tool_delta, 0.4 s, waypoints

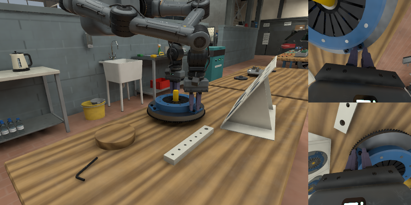R 167 279 719, 0 100 0, -100 0 6, 17. L 106 279 942, 0 100 0, -76 0 65, 16. Base. Camera 1218, -1 33 94, 100 2 0

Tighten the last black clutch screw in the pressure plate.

R536525454500500500500 L463516447500500500500 B500500500
